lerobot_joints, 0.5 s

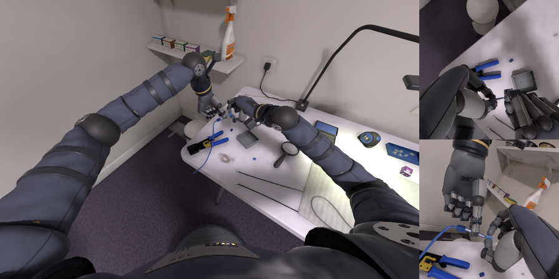R joints 31 47 -32 124 36 -51 37, 553 -134 932, 38 36 -85, 82 28 49, 0, tips 18 35 106, 19 56 107, 7 45 64, -10 42 57, -21 41 52. L joints 77 8 -67 77 77 -90 111, 542 -102 936, -38 -66 -65, -58 -38 72, 0, tips 16 -39 124, 17 -51 126, 7 -45 63, -10 -43 56, -22 -42 50. Torso joints 616. Base. Head -6 52. Camera 125 -8 1321, 62 -6 -78, -10 -100 0
{"right_j1.pos": 30.9, "right_j2.pos": 46.9, "right_j3.pos": -32.1, "right_j4.pos": 123.9, "right_j5.pos": 36.3, "right_j6.pos": -51.2, "right_j7.pos": 37.1, "right_grip.pos": 0, "right_thumb_x.pos": 17.9, "right_thumb_y.pos": 35.1, "right_thumb_z.pos": 106.5, "right_index_x.pos": 19.0, "right_index_y.pos": 55.5, "right_index_z.pos": 107.2, "right_middle_x.pos": 6.5, "right_middle_y.pos": 44.9, "right_middle_z.pos": 64.1, "right_ring_x.pos": -10.2, "right_ring_y.pos": 42.1, "right_ring_z.pos": 57.4, "right_little_x.pos": -21.4, "right_little_y.pos": 41.2, "right_little_z.pos": 52.4, "left_j1.pos": 77.1, "left_j2.pos": 8.2, "left_j3.pos": -66.9, "left_j4.pos": 76.6, "left_j5.pos": 77.4, "left_j6.pos": -90.4, "left_j7.pos": 110.7, "left_grip.pos": 0, "left_thumb_x.pos": 15.8, "left_thumb_y.pos": -39.0, "left_thumb_z.pos": 123.7, "left_index_x.pos": 17.4, "left_index_y.pos": -51.3, "left_index_z.pos": 125.7, "left_middle_x.pos": 6.6, "left_middle_y.pos": -44.9, "left_middle_z.pos": 62.8, "left_ring_x.pos": -10.0, "left_ring_y.pos": -43.2, "left_ring_z.pos": 55.6, "left_little_x.pos": -21.9, "left_little_y.pos": -42.1, "left_little_z.pos": 50.5, "t1.pos": 615.7, "forward.pos": 0.0, "left.pos": 0.0, "turn_left.pos": 0.0, "pan.pos": -5.6, "tilt.pos": 51.7}

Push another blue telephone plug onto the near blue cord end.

{"right_j1.pos": 30.9, "right_j2.pos": 46.3, "right_j3.pos": -32.3, "right_j4.pos": 124.1, "right_j5.pos": 35.6, "right_j6.pos": -51.6, "right_j7.pos": 37.4, "right_grip.pos": 0, "right_thumb_x.pos": 18.4, "right_thumb_y.pos": 39.0, "right_thumb_z.pos": 104.5, "right_index_x.pos": 19.6, "right_index_y.pos": 52.3, "right_index_z.pos": 105.5, "right_middle_x.pos": 6.5, "right_middle_y.pos": 44.9, "right_middle_z.pos": 64.0, "right_ring_x.pos": -10.5, "right_ring_y.pos": 41.5, "right_ring_z.pos": 57.6, "right_little_x.pos": -20.9, "right_little_y.pos": 41.1, "right_little_z.pos": 52.5, "left_j1.pos": 77.1, "left_j2.pos": 8.2, "left_j3.pos": -66.9, "left_j4.pos": 76.6, "left_j5.pos": 77.4, "left_j6.pos": -90.4, "left_j7.pos": 110.7, "left_grip.pos": 0, "left_thumb_x.pos": 18.3, "left_thumb_y.pos": -48.7, "left_thumb_z.pos": 120.9, "left_index_x.pos": 18.5, "left_index_y.pos": -42.1, "left_index_z.pos": 122.5, "left_middle_x.pos": 6.6, "left_middle_y.pos": -45.0, "left_middle_z.pos": 62.7, "left_ring_x.pos": -10.3, "left_ring_y.pos": -42.6, "left_ring_z.pos": 55.8, "left_little_x.pos": -21.3, "left_little_y.pos": -41.7, "left_little_z.pos": 50.7, "t1.pos": 615.7, "forward.pos": 0.1, "left.pos": 0.0, "turn_left.pos": 0.0, "pan.pos": -5.6, "tilt.pos": 51.7}
